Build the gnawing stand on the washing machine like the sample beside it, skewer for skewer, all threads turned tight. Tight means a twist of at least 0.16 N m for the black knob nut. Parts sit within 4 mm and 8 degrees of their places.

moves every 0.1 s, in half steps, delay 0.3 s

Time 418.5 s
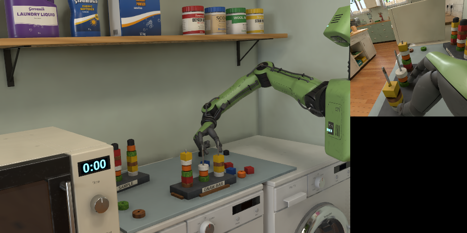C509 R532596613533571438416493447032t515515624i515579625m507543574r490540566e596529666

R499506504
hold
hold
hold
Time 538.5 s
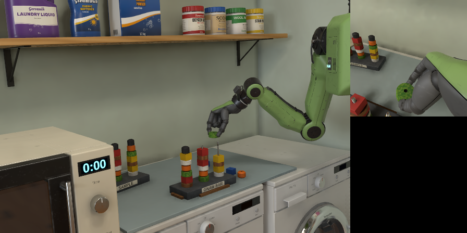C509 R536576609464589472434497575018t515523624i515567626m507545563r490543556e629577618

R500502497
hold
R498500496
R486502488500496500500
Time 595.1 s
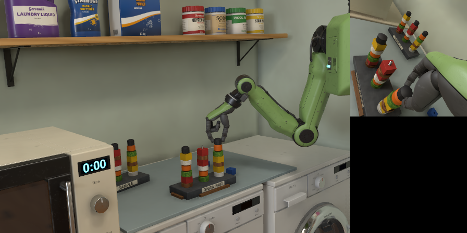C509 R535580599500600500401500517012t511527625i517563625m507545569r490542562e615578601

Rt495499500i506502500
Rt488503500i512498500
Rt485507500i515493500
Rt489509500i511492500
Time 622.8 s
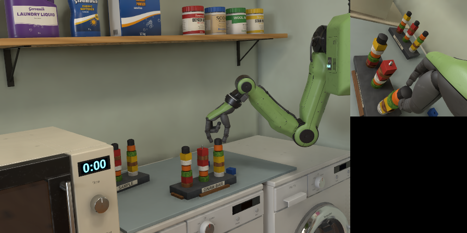C509 R535580599500600500401500517019t516523625i515570626m506544573r490540565e615579601

R493474520503508500500t500499500
R487490536504512498500
R483506551505516497500
R474520570507522498500
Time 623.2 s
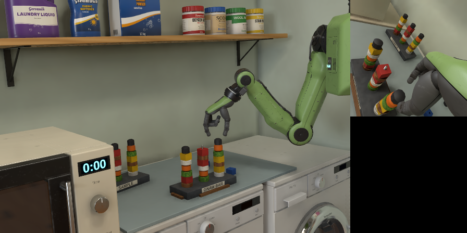C509 R535574600500600501402500519028t515517625i515576626m506544574r490540566e610577602

R467530585507526498500
R463538595505528497500
R462544599505530497500
R461548601504530498500
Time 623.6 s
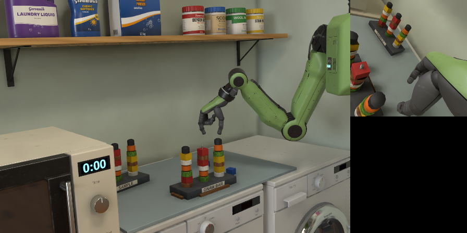C509 R530576613502600504406501533028t515517625i515576626m506544574r490540566e608575611

R462548602503530500500
R464548603503530503500
R465546605503528503500
R468546607500528503500
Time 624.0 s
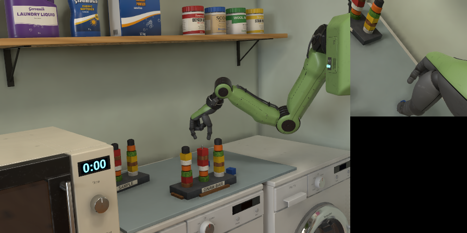C509 R522586634506600507415502553028t515517625i515576626m506544574r490540566e606570623

R470546606499528504500
R471546607498528506500
R475544605498526506500
R482538598496524507500
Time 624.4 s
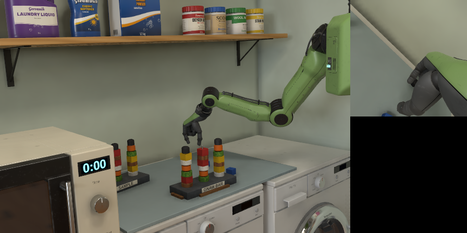C509 R514596657507600505429501570028t515517625i515576626m506544574r490540566e602564631

R488532582496522507500
R492524564496516507500
R496516544498510506500
R499506523499506504500
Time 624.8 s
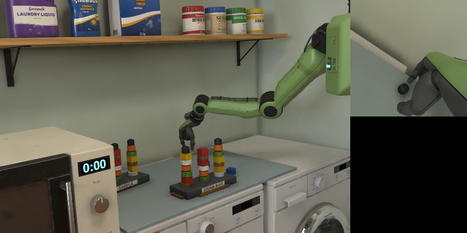C509 R509606678503600501444501583028t515517625i515576626m506544574r490540566e594557636

R502500507
hold
hold
hold
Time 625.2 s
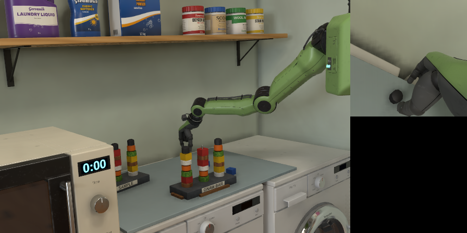C509 R508609686500600499450501586028t515517625i515576626m506544574r490540566e589551637

R500504500500498500500t500502500i500498500
R495520496500494500500t500506500i500494500
R492538493500490500500
R494540495500490500500t500506500i500494500
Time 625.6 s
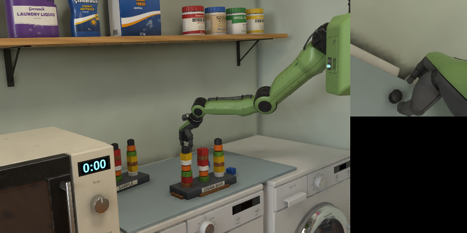C509 R508609686500600500450500586028t515517625i515576626m506544574r490540566e589552638

R497534497500492500500t500505500i500494500
R498520499t500505500i500494500
R501506498t500505500i500493500
Rt499506500i500493500
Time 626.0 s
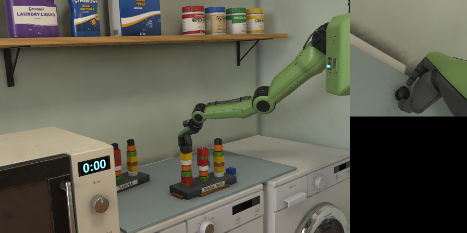C509 R507616686500600500444500583019t515523625i515570626m506544574r490540566e587551636

Rt500505498i501494498
Rt501511497i502489496m500500498r500500498
Rt502518494i503483493m500500497r500500497
hold
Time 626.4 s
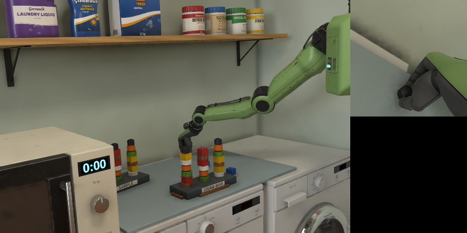C509 R507617685500600500443500582013t515526625i515565627m506544574r490540566e587551635

Rt502519495m500500497r500500497
Rm500500497r500500497
R500500500t501518495i502483495m500500497
Rm500500497r500501497
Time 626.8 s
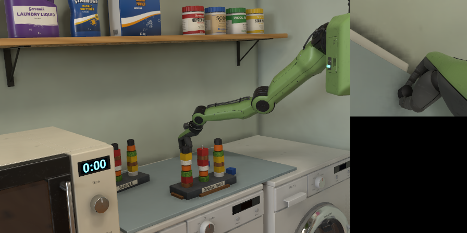C509 R507618685500600500443500582012t515527624i516564625m506544571r490540563e587551635

hold
Rm500500497r500501497
R498486499500502500500
R500464497500506500500m500500497r500501498
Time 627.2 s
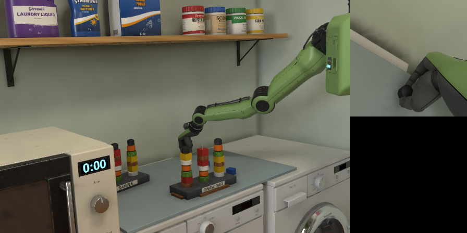C509 R507618685500600500443500582012t515528624i515564625m507544568r490541560e587551636

R500452482501502498500
R500452457503494497500
R499456431502486494500m500501499r500501499
R501462406502476494500
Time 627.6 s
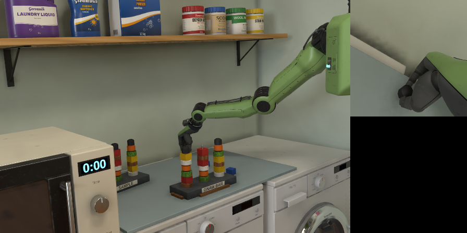C509 R507613685500600500446500584012t515528624i515564625m507544564r490542557e588552636

R503464392502470494500
R507464387502468494500
R508462386501468496500
R510462384500468497500
